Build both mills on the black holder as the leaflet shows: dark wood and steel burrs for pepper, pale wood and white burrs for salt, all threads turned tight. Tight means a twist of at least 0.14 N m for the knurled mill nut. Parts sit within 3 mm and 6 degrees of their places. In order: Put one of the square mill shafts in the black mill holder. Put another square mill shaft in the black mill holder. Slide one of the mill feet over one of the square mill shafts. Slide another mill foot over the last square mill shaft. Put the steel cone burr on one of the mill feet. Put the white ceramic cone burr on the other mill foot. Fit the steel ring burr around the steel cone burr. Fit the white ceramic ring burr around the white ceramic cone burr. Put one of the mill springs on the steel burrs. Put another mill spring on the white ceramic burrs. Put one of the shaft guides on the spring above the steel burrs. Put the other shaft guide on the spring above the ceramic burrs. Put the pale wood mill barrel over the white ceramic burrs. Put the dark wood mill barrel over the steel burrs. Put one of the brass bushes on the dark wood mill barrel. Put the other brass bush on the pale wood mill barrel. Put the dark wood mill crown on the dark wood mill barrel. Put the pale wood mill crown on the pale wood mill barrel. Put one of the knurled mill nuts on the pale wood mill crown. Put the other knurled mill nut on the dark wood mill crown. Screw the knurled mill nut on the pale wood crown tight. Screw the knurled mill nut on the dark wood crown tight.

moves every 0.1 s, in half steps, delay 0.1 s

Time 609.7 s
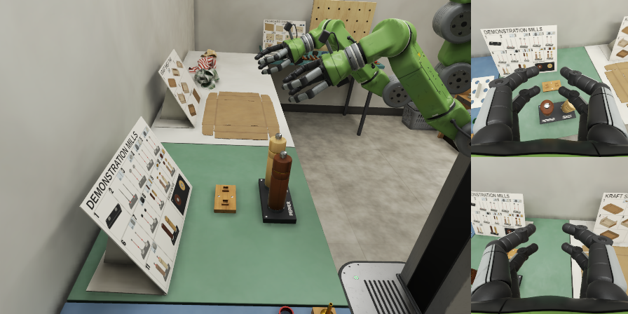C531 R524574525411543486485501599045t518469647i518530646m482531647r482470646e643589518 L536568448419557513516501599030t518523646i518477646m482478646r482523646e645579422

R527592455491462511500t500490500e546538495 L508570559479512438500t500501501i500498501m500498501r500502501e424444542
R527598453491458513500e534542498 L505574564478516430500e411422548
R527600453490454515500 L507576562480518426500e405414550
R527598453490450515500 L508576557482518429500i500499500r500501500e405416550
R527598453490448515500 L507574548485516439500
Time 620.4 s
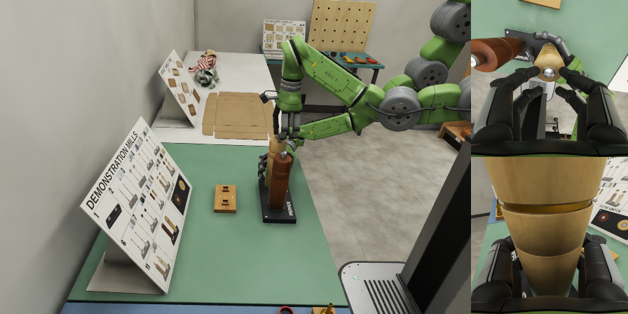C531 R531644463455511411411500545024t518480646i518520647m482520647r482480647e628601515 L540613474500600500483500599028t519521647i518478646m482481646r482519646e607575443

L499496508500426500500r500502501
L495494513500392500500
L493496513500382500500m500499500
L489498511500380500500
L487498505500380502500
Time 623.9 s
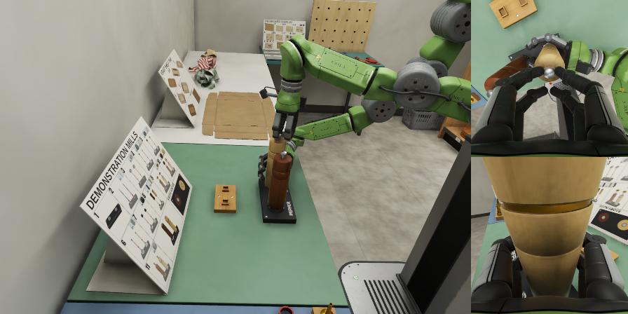C531 R531644463455511411411500545024t518480646i518520647m482520647r482480647e628601515 L540613472500600500540500592015t519514646i518484646m482492644r482507644e611558440

L497498490500564500500i500513495
L493498487502592500500r500495498
L491498487502608500500
L487498489500614502500
Re494496501 L485498494500616502500e482516502
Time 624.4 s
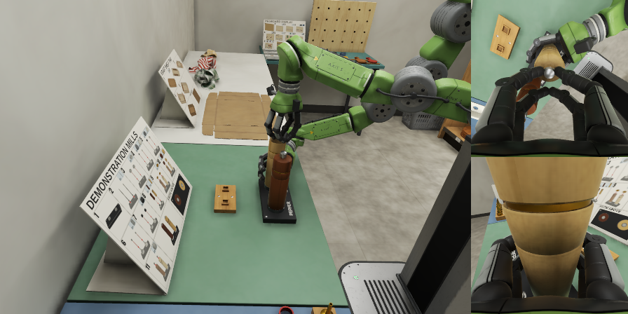C531 R531644463455511411411500545024t518480646i518520647m482520647r482480647e628601515 L538613470500600500591500542014t519514646i518484646m482493643r482506643e609560440

Re494494501 L486498498500616500500e478514504
L486498501500616500500
L486498503500616502500
L489498507500614502500
L491498511500614500500
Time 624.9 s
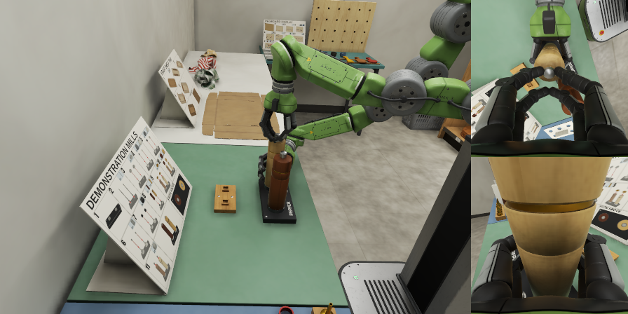C531 R531644463455511411411500545024t518480646i518520647m482520647r482480647e628601515 L533613470500600500581500442014t519514646i518484646m482493643r482506643e605563441

L493498513500616500500
L498498514500616502500
L502498516500616502500
L504498518500616500500
L508498515500616500500
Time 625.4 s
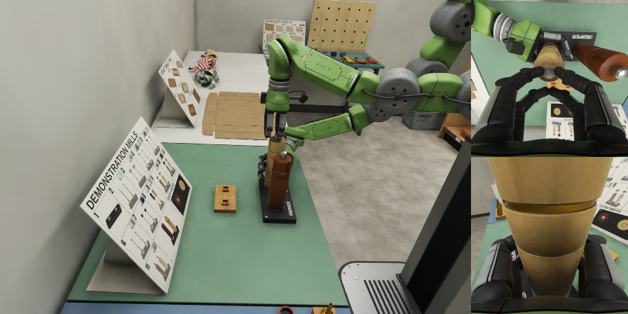C531 R531644463455511411411500545024t518480646i518520647m482520647r482480647e628601515 L532613474500600500490500400014t519514646i518484646m482493643r482506643e602563443

L511498513500614502500
L513496511500614502500
L517498508500616500500
L519498506500616500500
Re494496501 L521498504500616500500e506524503
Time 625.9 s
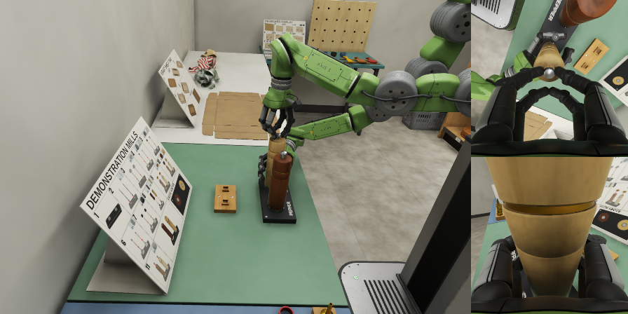C531 R531644463455511411411500545024t518480646i518520647m482520647r482480647e628601515 L534613478500600500409500459014t519514646i518484646m482493643r482506643e603565445

L522498500500614500500
L522498496500616502500
L519498492500616502500
L519498488498616500500
L516498484498614500500
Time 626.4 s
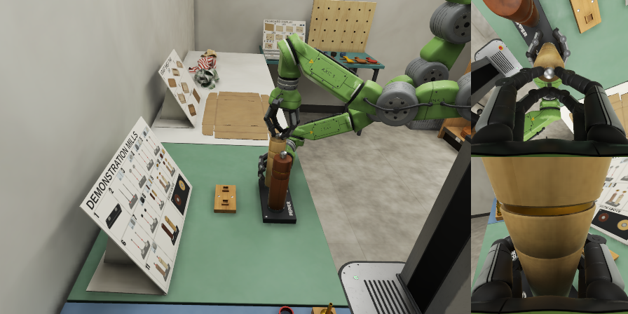C531 R531644463455511411411500545024t518480646i518520647m482520647r482480647e628600515 L539613477499600501419499558014t519514646i518484646m482493643r482506643e606572445

L512498483500614500500
L508498485500590500500
L505498491500546500500
hold
L504496498500502500500
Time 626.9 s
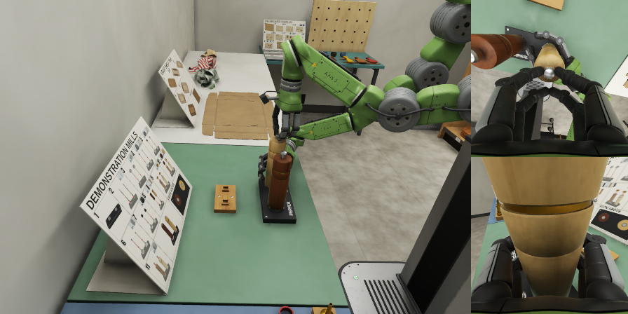C531 R531644463455511411411500545024t518480646i518520647m482520647r482480647e628600515 L540613475500600500478500597014t519514646i518484646m482493643r482506643e607575443

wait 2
Lt500495499i500507498m500503499r500497499
Lt500501500i500501500m500501500r500499500
Li500499500m500499500r500501500
Lt500501500i500498500m500498500r500502500
Lt500502500i500498500m500498500r500502500
Lt500503500i500498500m500497500r500503500
Lt500505500i500495500m500491501r500509501
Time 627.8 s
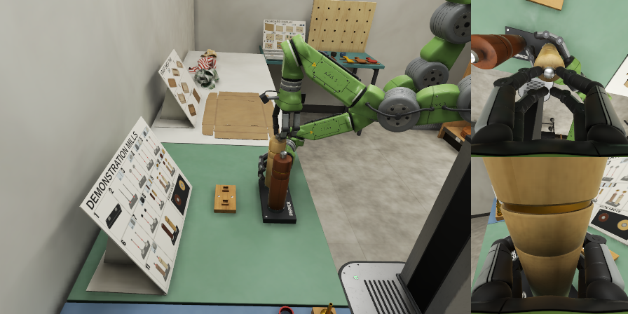C531 R531644463455511411411500545024t518480646i518520647m482520647r482480647e628600515 L540613475500600500478500598020t519517647i518481647m482491644r482508644e607575443

Li500497500m500490502r500511502
Li500499500m500491502r500509502
Lr500506502
L502498502500474500500m500497501
L499498508500430500500
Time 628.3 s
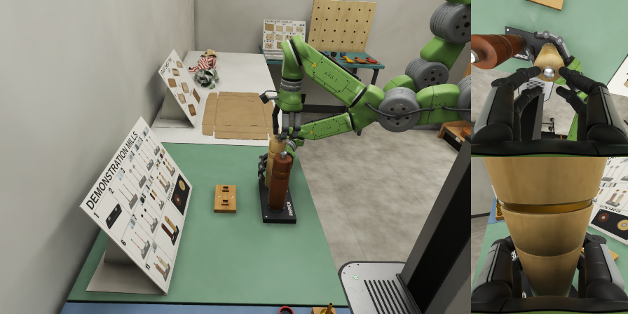C531 R531644463455511411411500545024t518480646i518520647m482520647r482480647e628600515 L540613475500600500476500597027t519521647i518479647m482480646r482520646e607575443

L495496513500398500500r500501500
L493496511500386500500m500499500
L489498509500384500500
L487498505502384500500
Re496496500 L486498501502384502500e486484503
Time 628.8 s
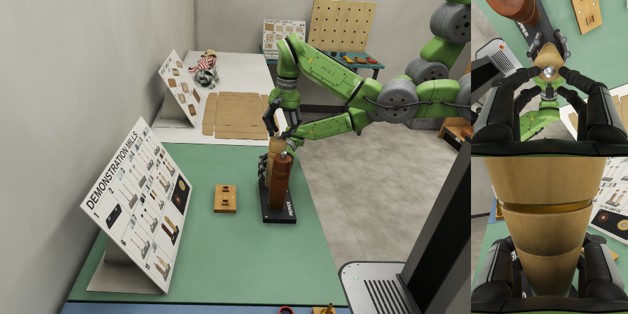C531 R531644463455511411411500545024t518480646i518520647m482520647r482480647e628600515 L538613478500600500408500538027t519521647i518479647m482479646r482521647e605570445

L486496498500384502500e488484501
L487498493500386500500e490480499
Re496500500 L487496491502384500500e490478497
L489500487500384500500e491482495
L490498485500384500500e491486495
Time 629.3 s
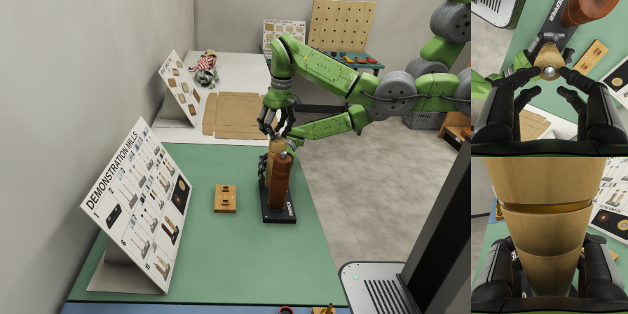C531 R531644463455511411411500545024t518480646i518520647m482520647r482480647e627600515 L533613477500600500421500438027t519521647i518479647m482478646r482521647e603565445

L494496483500386500500
L498498482500386500500
L502498480500384500500
L506498479502384500500
L510500481502384500500
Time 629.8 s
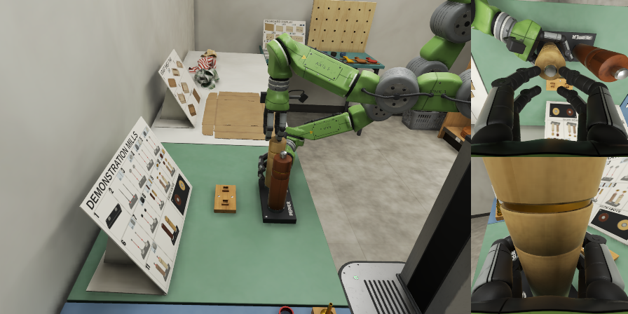C531 R531644463455511411411500545024t518480646i518520647m482520647r482480647e627600515 L531613473500600500514500401027t519521647i518479647m482478646r482521647e602562443

L512498483500384500500e507504491
L514498484500384500500
L517498488500386500500
L519498490500386500500
L521498494500384500500
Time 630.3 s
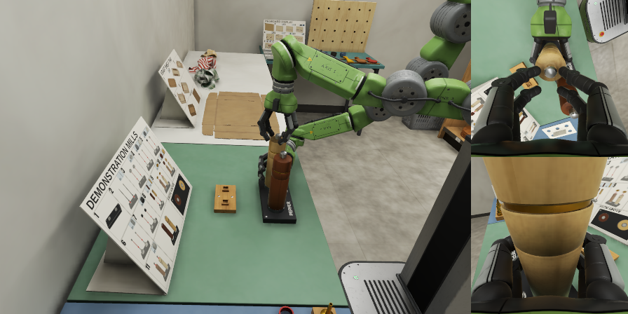C531 R531644463455511411411500545024t518480646i518520647m482520647r482480647e627600515 L534613469499600500593501463027t519521647i518479647m482478646r482521647e605563440

L522498498502384500500
L520498502502384500500e510492499
Re498502500 L519498506500384498500
L517500508500386498500
L515500510500386500500
